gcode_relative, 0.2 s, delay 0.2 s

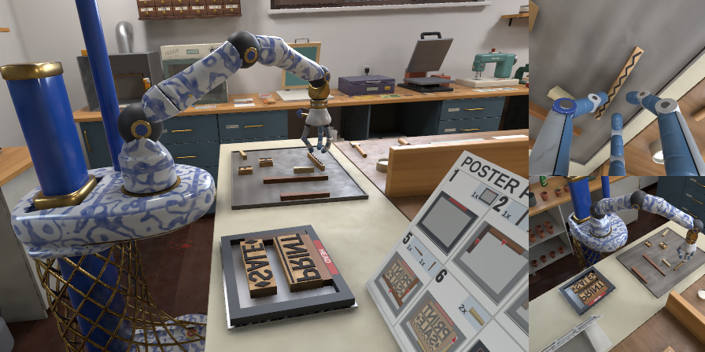R 600 257 69, 1 -1 -100, 100 9 1, 32, tips 0 -24 147, 21 12 147, -21 12 146. Base. Camera 298 -879 452, 8 92 -39, 99 -11 -4

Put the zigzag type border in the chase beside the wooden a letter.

G91 G1 X-0.1 Y0.0 Z-13.1 A0.0 B0.0 C0.0 S32.6
